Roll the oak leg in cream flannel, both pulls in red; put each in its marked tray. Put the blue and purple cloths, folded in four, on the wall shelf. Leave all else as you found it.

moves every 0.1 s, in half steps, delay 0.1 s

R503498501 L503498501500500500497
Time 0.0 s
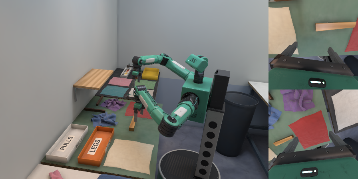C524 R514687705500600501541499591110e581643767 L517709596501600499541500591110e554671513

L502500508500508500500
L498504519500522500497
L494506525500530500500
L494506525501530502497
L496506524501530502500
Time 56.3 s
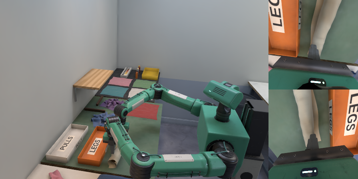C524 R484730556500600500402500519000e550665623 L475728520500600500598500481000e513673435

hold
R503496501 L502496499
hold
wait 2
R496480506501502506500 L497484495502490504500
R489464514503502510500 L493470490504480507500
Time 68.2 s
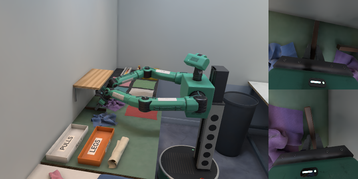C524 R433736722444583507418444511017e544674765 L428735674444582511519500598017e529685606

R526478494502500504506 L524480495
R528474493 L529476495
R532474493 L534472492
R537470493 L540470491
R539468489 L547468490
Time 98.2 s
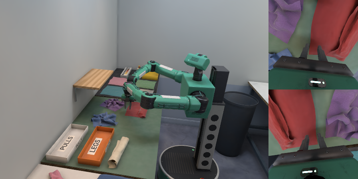C524 R505733712500600500402500519031e557667788 L497733674500600500598500480031e531669588

hold
R498500496 L499498498
R496498496 L496498497500498500500 B498500498
R490498494 L493498495 B496501496
R487498491501498502500 L491498491500498500500 B493501495
R482498486501496502500 L486496485 B491501494
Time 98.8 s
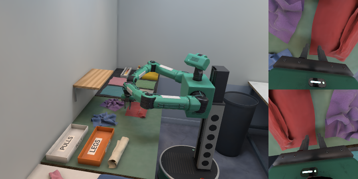C524 R504733712500600500402500519031e558667787 L497733674500600500598500481031e532669588

R478496486500496500500 L480498483500496500500 B490501492
R472498485500496500500 L477498485 B488502490
R469500482498496501500 L473500482500496500500 B487502489
R468498480498496501500 L474498479501494502500 B486502489
R466496481500496500500 L474496479 B485502489
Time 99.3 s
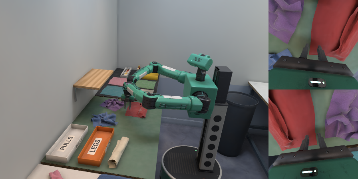C524 R504733712500600499402500519031e565668782 L497733674500600500598500481031e536670590

R466498481501496502500 L471498478500496500500 B485502488
R466498481501494502500 L470498479500494500500 B485502488
R464498482 L471500481 B485502488
R469498482500496500500e479498461 L475500481498496501500 B486502489
R471498483500496500500e480502463 L478498482498496501500 B487502490
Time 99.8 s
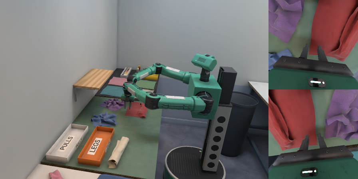C524 R504733712500600500402500519031e572669775 L497733674500600500598500481031e541671592

R473498486501496502500e482508469 L479498484500496500500 B488502491
R479500488e488504475 L482498486500496500500 B490502492
R482498491500498500500e489506477 L486498489 B492501493
R487498491500498500500e490506480 L488498493 B494501495
R493500495 L493500495500498500500 B496501497
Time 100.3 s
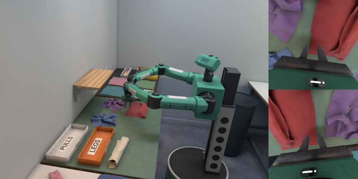C524 R504733712500600500402500519031e577670770 L497733674500600500598500480031e544672594

R496498497 L498498496
hold
hold
hold
hold
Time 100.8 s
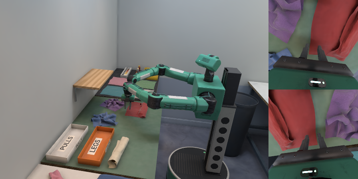C524 R504733711500600500402500520031e578670769 L497733674500600500598499481031e544672594

R503506501 L502506499
R503516501 L502516499
R504520500 L503520501
R504520500 L503520501
R504520500 L504518500
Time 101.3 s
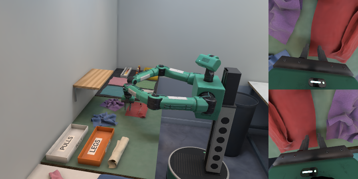C524 R505738712500600500402500520031e578672769 L497738674500600500598500481031e544674594

R504518500 L504518500
R503518501 L502520499
R503518501 L502518499
L502510499
hold
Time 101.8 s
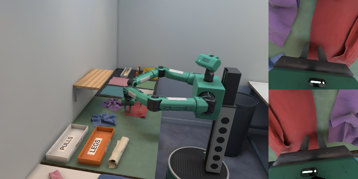C524 R505742712500600500402500520031e577675770 L497742674500600500598500481031e544677594

R502500499
hold
R502500499500500500496 L503500501501500502496
R504500498 L504500500
R506500499500500500496 L506500499500500500496
L505500497500500500496
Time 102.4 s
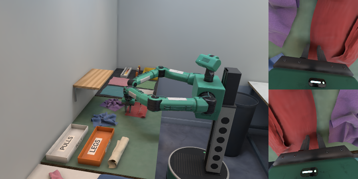C524 R506743712500600500402500520023e577675770 L498742674500600500598500481023e544677594

R506500499500500500496 L506500499500500500496
R506500499 L506500499500500500496
R506500499500500500496 L506500499500500500496
R506500499 L505500497500500500496
R506500499501500502496 L506500499500500500496
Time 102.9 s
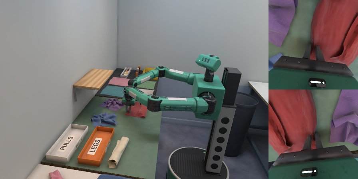C524 R507743711500600500402500520015e578675770 L499742674500600500598500481015e544677593

R506500499 L506500499500500500496
R506500499500500500497 L506500499500500500496
R506500499 L505500497500500500497
R506500499498500501497 L505500497
R506500499 L506500499500500500497
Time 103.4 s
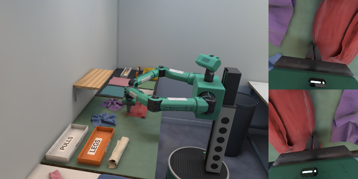C524 R508743711499600500402499520002e578675771 L500742674500600500598500481002e544677592

R505500502500500500500 L508500498
R504500500
hold
R502500499500500500505
L503500501500500500505
hold
hold
L502500499
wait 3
R506482499500500504500e501486502 L508482498500500504500e501488497
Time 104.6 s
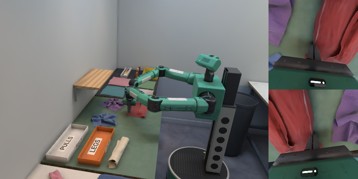C524 R508743711500600500402500520002e578675772 L500742673500600500598500481002e544677592

R513466498502500508500 L513466498502500508500e503476487
R516458497502500508500 L516458497503500510500
R516462497502500508500 L518462496503500510500
R516464497503500510500 L519464497503500510500
R519464497503500510500 L521466497502500508500
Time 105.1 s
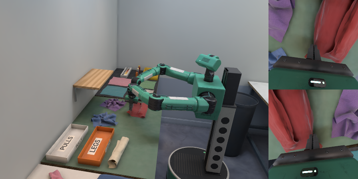C524 R511734711493600502402492520002e581668776 L504734673492600502598508481002e545670586

R522466496501500511500 L522468496502500508500
R524470495501500511500 L524470495501500511500
R527474496503500510500 L524472495501500511500
R527478496503500510500 L524476495503500510500
R524482495503500510500 L527480496503500510500e507482483
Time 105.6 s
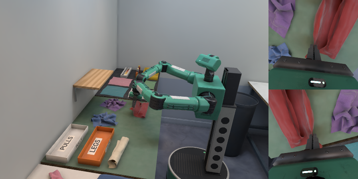C524 R517726709482598503404482519002e585663781 L510726672483599503597517481002e547666581

R526484494503500510500e512482510 L527484496503500510500
R527484496503500510500 L526486494501500511500
R527486496502500508500 L528486493501500511500
R527488496502500508500 L529488495503500510500
R529490495503500510500 L527490496503500510500
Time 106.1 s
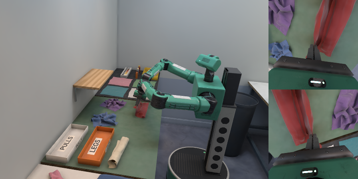C524 R525722708473596505406472519002e589659784 L518722670472596506594528482002e549662576

R530492494503500510500 L529492495503500510500
R530494494501500511500 L530494494502500508500
R532498493502500513500 L532498493501500511500
R535502494504500512500 L535502494502500513500
R535504494503500510500 L537504493502500513500
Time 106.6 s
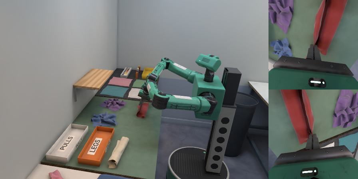C524 R532721706463593507409463518002e591657786 L525721669464593507591537482002e550661572

R535506494503500510500 L537506493503500510500
R535510494504500512500e502494499 L534510492503500510500
R534512492502500513500 L532512493502500513500
R530512492501500511500 L530512494502500513500
R527514496503500510500 L528514497503500510500e498502501
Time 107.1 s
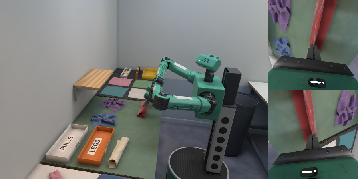C524 R542724704453588509414452517002e592657787 L535724667453588509586548483002e551661571

R527518496503500510500 L525518497503500510500
R524522495503500510500 L524520495501500511500
R522524496503500510500 L522522496501500511500
R519522497503500510500 L519522497503500510500
R513514498501500506500 L513514498
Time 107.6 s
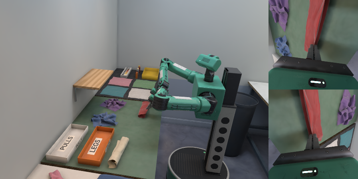C524 R548730703445583511419444516002e590660786 L540730666445583511581556484002e550664572

hold
hold
hold
L502498499
R504500500501500502500 L505500497499500503500
R510506497502500504500 L510506497500500504500
